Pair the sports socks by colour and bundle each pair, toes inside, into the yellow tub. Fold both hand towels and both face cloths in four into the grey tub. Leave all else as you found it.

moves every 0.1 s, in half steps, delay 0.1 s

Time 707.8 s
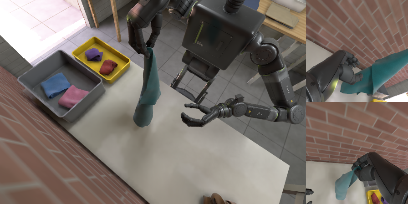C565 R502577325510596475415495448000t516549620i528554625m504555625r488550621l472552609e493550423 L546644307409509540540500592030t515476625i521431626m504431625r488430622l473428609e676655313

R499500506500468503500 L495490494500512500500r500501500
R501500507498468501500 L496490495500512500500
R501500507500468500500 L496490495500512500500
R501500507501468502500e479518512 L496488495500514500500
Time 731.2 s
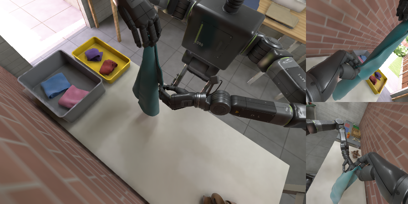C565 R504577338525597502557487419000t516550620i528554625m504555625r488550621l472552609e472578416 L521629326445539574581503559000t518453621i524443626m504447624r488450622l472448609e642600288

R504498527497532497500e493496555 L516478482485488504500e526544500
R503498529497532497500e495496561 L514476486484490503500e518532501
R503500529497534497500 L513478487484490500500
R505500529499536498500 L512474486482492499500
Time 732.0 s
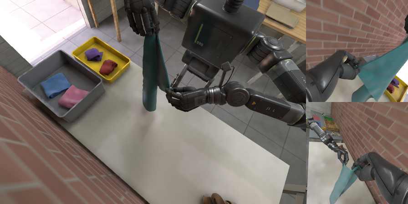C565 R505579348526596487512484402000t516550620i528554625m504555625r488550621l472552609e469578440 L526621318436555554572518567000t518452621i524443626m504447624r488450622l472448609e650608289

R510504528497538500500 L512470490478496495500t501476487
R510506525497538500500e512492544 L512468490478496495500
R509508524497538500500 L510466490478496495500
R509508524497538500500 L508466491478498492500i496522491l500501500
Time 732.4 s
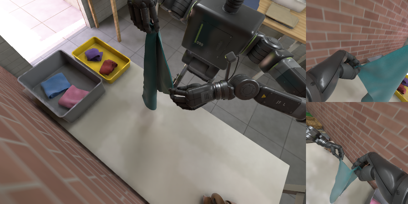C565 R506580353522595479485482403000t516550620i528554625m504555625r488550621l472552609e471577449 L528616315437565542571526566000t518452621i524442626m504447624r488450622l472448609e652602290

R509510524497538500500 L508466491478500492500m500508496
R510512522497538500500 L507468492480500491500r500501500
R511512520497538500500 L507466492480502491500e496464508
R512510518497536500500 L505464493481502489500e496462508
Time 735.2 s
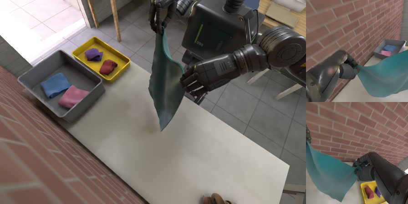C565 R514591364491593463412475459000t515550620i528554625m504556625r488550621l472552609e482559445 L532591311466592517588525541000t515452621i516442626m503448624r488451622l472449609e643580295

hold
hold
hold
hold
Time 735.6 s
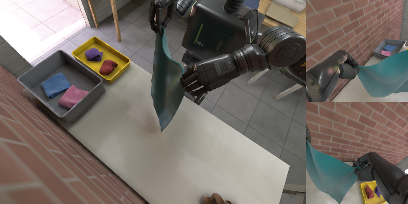C565 R514591364491593463412475459000t515550620i528554625m504556625r488550621l472552609e482559445 L532591311466592517588525541000t515452621i516442626m503448624r488451622l472449609e643580295

hold
hold
hold
hold
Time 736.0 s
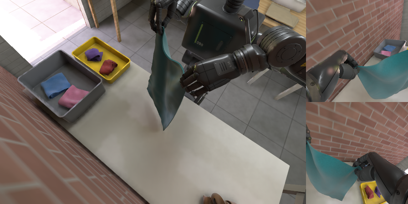C565 R514591364491593463412475459000t515550620i528554625m504556625r488550621l472552609e482559445 L532591311466592517588525541000t515452621i516442626m503448624r488451622l472449609e643580295

hold
hold
hold
hold
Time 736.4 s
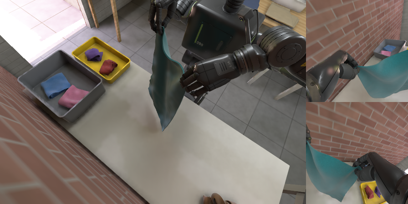C565 R514591364491593463412475459000t515550620i528554625m504556625r488550621l472552609e482559445 L532591311466592517588525541000t515452621i516442626m503448624r488451622l472449609e643580295

hold
hold
hold
hold
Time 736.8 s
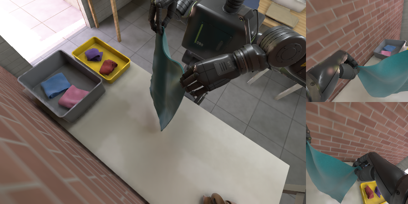C565 R514591364491593463412475459000t515550620i528554625m504556625r488550621l472552609e482559445 L532591311466592517588525541000t515452621i516442626m503448624r488451622l472449609e643580295

hold
hold
hold
hold
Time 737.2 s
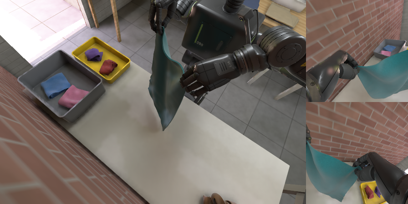C565 R514591364491593463412475459000t515550620i528554625m504556625r488550621l472552609e482559445 L532591311466592517588525541000t515452621i516442626m503448624r488451622l472449609e643580295

hold
R503506497 L511508494
R506516495 L518516488
R506522495 L520522484
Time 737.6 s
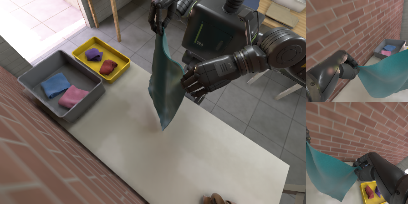C565 R514592364491593463412475459000t515550620i528554625m504556625r488550621l472552609e482559445 L533592310466592517588525541000t515452621i516442626m503448624r488451622l472449609e643580295

R505522496 L516522487
R500524497 L509524492e514508499
R499524498 L502524496
R490526498 L493526495
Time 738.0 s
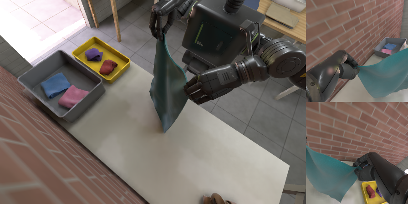C565 R515597363491593463412475459000t515550620i528554625m504556625r488550621l472552609e482560443 L536597307466592517588525541000t515452621i516442626m503448624r488451622l472449609e647583294

R479526493 L482528494
R466528489 L466528489
R453530484 L452530482
R444532481 L442532479
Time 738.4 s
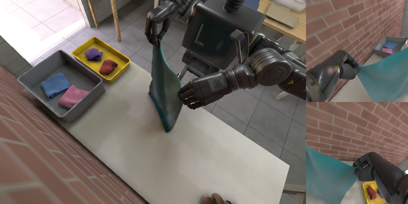C565 R510603361491593463412475459000t515550620i528554625m504556625r488550621l472552609e479563442 L532603305466592517588525541000t515452621i516442626m503448624r488451622l472449609e645585293

R440534479e476538512 L440532479
R441534481 L441532481
R445534483 L445536483e452506498
R451534483 L451536483
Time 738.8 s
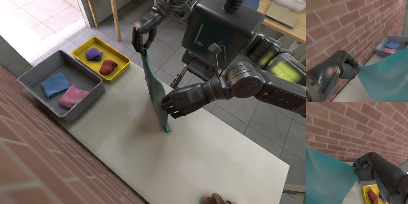C565 R497611356491593464412476459000t515550620i528554625m504556625r488550621l472552609e474571444 L519611301466593517588524541000t515452621i516442626m503448624r488451622l472449609e635587291

R455536485 L456536484498500501500
R457536485 L456536484
R459536484 L457536485
R456538484 L457538485
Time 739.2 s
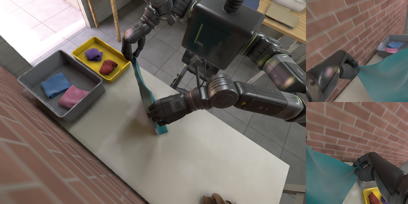C565 R487619352491593464412475459000t515550620i528554625m504556625r488550621l472552609e470579445 L509619297466593517588525541000t515452621i516442626m503448624r488451622l472449609e626590290

R457540485 L457540485
R457540485e491524502 L459540484
R457540485498502501500e491522502 L459540484500500503500
R460540486e492524499 L459542484
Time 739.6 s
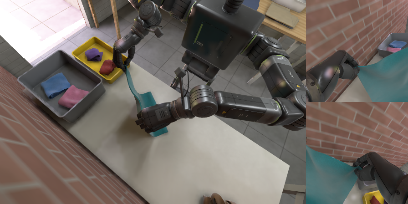C565 R478628348491593464412475459000t515550620i528554625m504556625r488550621l472552609e467585446 L500628293466593517588525541000t515452621i516442626m503448624r488451622l472449609e617595290

R460542486498500501500e492526499 L460544486
R459544484e492524499 L460542486498500501500
R457544485498500501500e493522495 L459544484497500503500
R460546486498500504500 L459546484
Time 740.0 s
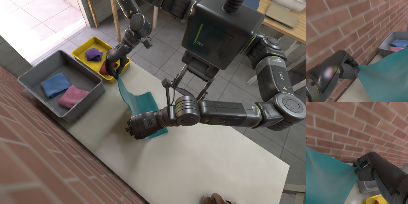C565 R469637344491592463412475459000t515550620i528554625m504556625r488550621l472552609e465590446 L491637289466592517588525540000t515452621i516442626m503448624r488451622l472449609e609600291

R460546486 L460546486
R460548486 L460546486500498503500
R460546486 L460548486e458532518
R462550484 L460550486498500504500e452534520
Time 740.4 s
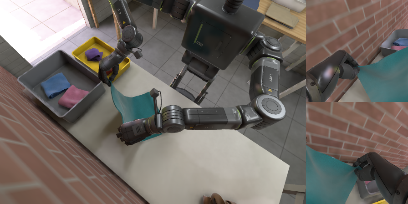C565 R459648341489592463413473459000t515550620i528554625m504556625r488550621l472552609e464595444 L481647286464592516587527541000t515452621i516442626m503448624r488451622l472449609e600607293

R462550484498500504500 L462550484
R463550486 L462552484
R462552487e495522481 L462552484500500503500
R462554487498502501500e495520478 L460552486498500504500
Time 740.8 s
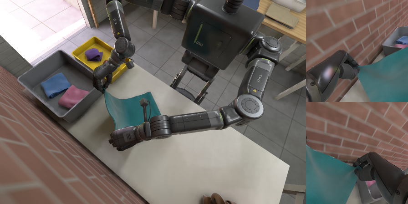C565 R451659338488592462413472459000t515550620i528554625m504556625r488550621l472552609e462600441 L473659282464592516587528540000t515452621i516442626m503448624r488451622l472449609e590616298

R466550486e495522478 L466550486
R480530491498500501500e497514484 L479532493
L496510498
hold
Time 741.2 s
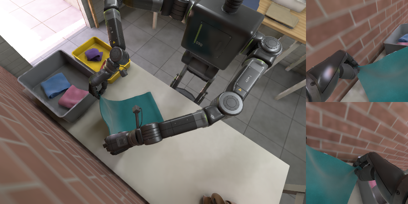C565 R444668335488591462413471460000t515550620i528554625m504556625r488550621l472552609e462604437 L466668280462591515587529540000t515452621i516442626m503448624r488451622l472449609e580624306

L507496499
hold
hold
hold
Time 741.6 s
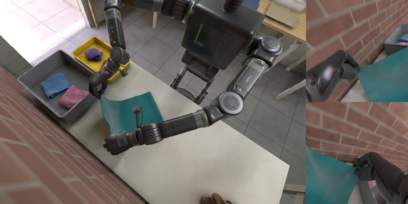C565 R445667335487591461413471460000t515550620i528554625m504556625r488550621l472552609e462603437 L466667280462591515587529540000t515452621i516442626m503448624r488451622l472449609e580624306

L504496502
L507496502
hold
hold
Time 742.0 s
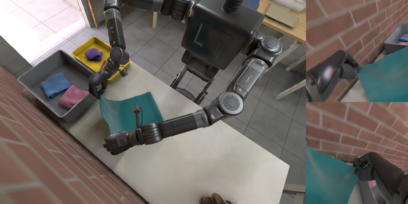C565 R444668335487591461413471460000t515550620i528554625m504556625r488550621l472552609e462603437 L466668280462591515587529540000t515452621i516442626m503448624r488451622l472449609e580624305

hold
hold
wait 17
R523498510500498503500 L528496509
R545500518500496503500 L552498514
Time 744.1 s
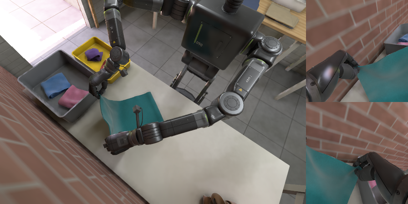C565 R444668335487591461413471460000t515550620i528554625m504556625r488550621l472552609e462603437 L466668280462591515587529540000t515452621i516442626m503448624r488451622l472449609e580624305

R556502522500496500500 L569502516
R555504520500496500500 L569504519500500503500
R552508520498496501500 L565508520i503523490e559478465
R550510521498496501500 L559508519
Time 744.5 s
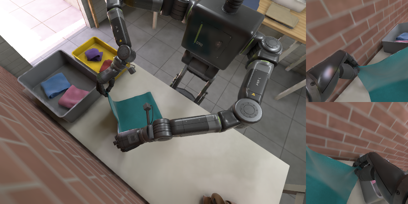C565 R454668339488591461415470457000t515550620i528554625m504556625r488550621l472552609e462605441 L478668283461591514586530540000t515452621i516442626m503448624r488451622l472449609e595620296

R550510521e500504503 L558510521500500500500
R551510518500498503500e499504493 L558512521500500503500
R552514517e498508491 L558516521
R553520519500500503500e497516487 L556520519500500503500
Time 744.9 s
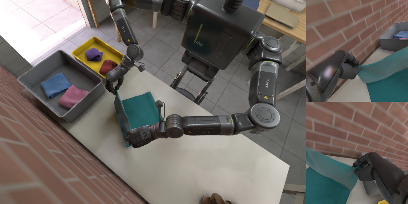C565 R464671344487591460416469456000t515550620i528554625m504556625r488550621l472552609e462606441 L489671288460591514586532540000t518452621i522442627m503448624r488451622l472449609e607619291

R552526520500500503500e496518483 L553526519500500503500
R551528518498500504500e497530484 L551526518498500504500
R551534518497500505500e497546484 L551534518498500504500
R551536518497500505500 L549536520498502507500
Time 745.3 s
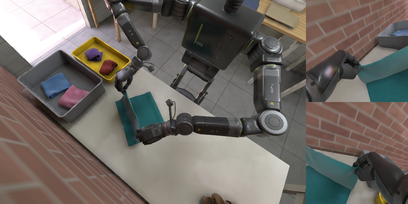C565 R474676348485590459417466456000t515550620i528554625m504556625r488550621l472552609e461611439 L500676292458590513585534540000t518452621i522442627m503448624r488451622l472449609e618627289

R549540520497500505500 L549542520498502507500
R549540517497500505500 L548540518498500507500t502476486
R549542517498500507500e505556471 L548542518498500504500
R549542517498500507500e507562474 L548542518497500505500
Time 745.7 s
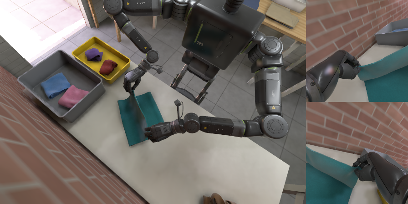C565 R484684352482588457418462457000t515550620i528554625m504556625r488550621l472552609e461620433 L509684296454588511584538539000t518452621i522442627m503448624r488451622l472449609e629638290

R549542520497500505500e512566477 L548542518498500507500
R549542520497500505500e517572483 L549544520498500507500
R550546521498500507500e522576485 L550544521498500507500
R552548520496500508500e527582492 L552546520498500507500
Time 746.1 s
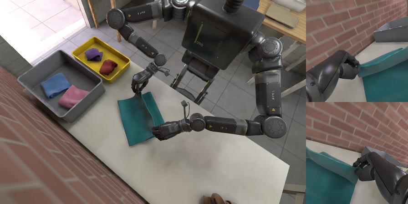C565 R493694355478586455420458458000t515550620i528554625m504556625r488550621l472552609e464634429 L519693299451586510582543538000t518452621i522442626m503448624r488451622l472449609e640648294

R549546520496500508500e532584502 L549546520496500508500
R545544518497500505500e534580514 L545546518496500508500
R538540516497500505500e534568516 L538542516498500507500
R531536513497500505500e531556516 L531536513498500504500
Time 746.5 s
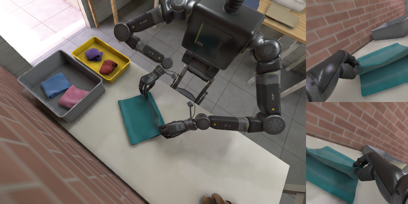C565 R503703359474584453422453459000t515550620i528554625m504556625r488550621l472552609e470651429 L529703303446584507580548537000t518452621i522442626m503448624r488451622l472449609e650659302

R523530510e527544517 L522528508498500504500
R519526508498500504500e523538520 L518526506498500504500
R515522506e521530517 L515522506
R514518504e518524513 L512520506500500503500
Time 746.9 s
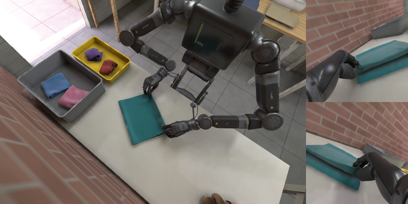C565 R508710362471582452424449460000t515550620i528554625m504556625r488550621l472552609e476661432 L534710306444582506578551536000t518452621i522442626m503448624r488451622l472449609e656665309

R510516502498500501500e514520512 L509518505500500503500
R505512503e512516511 L507512502
R503506503 L504506502
R501502502
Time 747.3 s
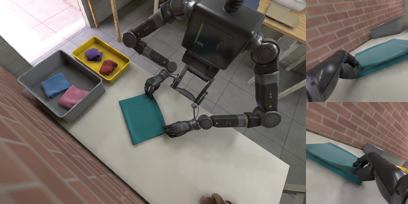C565 R511714362470582451424448461000t515550620i528554625m504556625r488550621l472552609e480666435 L536714307442582506577552536000t518452621i522442626m503448624r488451622l472449609e658668313

hold
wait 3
R497500500 L497498500
L496498498
hold
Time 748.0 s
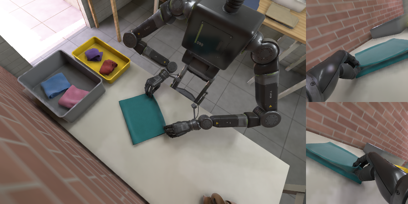C565 R511714363470582451424448461000t515550620i528554625m504556625r488550621l472552609e480666435 L536714307442582506577552536000t518452621i522442626m503448624r488451622l472449609e658668313

hold
L500500500
hold
Rt503519490i492485494m500491496 Lt501479488i498521491m501506497
Rt502507497i493492497m500495498r500503500l500503500 Lt499491496i498513495m501501499r500496500l500496500
R502498499t501492502i495499499m500500499r500507500l500507500 Lt497506502i498504498m501497501r500493500l500494500
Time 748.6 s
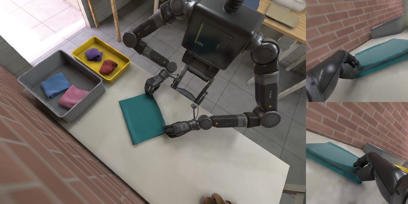C565 R510714363470582451424448461000t514550620i525555626m504556625r488550621l472552609e480666435 L536714306442582506577552536000t519452621i524442626m503448624r488451622l472449609e658668313

Rt501486504i498502500m501502500r500508500l500507500 Lt496511503i497501499m500495501r500493500l501494500
Rt502484505i498502500r500505500l500505500 Lt497513503m500495501r500495500l500495500
Rt502483505i497501500 Lt498511502i500501499m500497500r500497500
Rt502486502i497504499m501503500r500503500l500504500 L501498502t499507501i500497499m500496500r500495500l500495500
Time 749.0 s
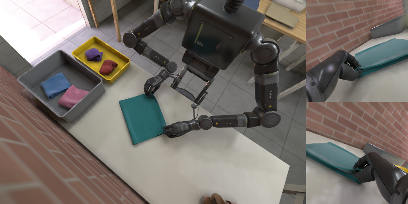C565 R511714362470582451424448461005t515538624i522557626m504558625r488558621l472559609e480666435 L536714306442582506577552536006t515463624i521443626m504443625r488443622l473441609e658668313

R501500502t500496500m500504500r500503500 Lt500502500i500497500r500496500l500496500
R503500503t500499499i499506499m500506500r500505500l500505500 L504498502t501503499i500494500m500496500r500495500l500494500
R504500502t500500499i499506500m500505500r500504500l500504500e505506509 L504500502m500497500
R507498505t500498500i500506500m500506500r500505500l500504500e510508515 L507500502t500504500i500495500m500496500r500496500l500496500
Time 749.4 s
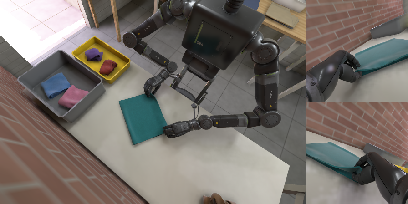C565 R511714363470582451424448461017t515531625i520563625m504563625r488562621l472564609e480666435 L537714307442582506577552536015t515468624i521439625m504438625r488438622l473436609e658668313

R508498509m500505500e509510518 L511498501
R511496514t500497500i500505500m500505500r500503500l500503500e509510518 L517496499t500503500i500497500m500496500r500496500l500497500
R515494519i501503500e512512521 L523494497t500502500
R516492520t500497500i501504500m500504500r500503500l500503500e512510521 L526492494t500503500i500497500m500497500r500497500l500497500
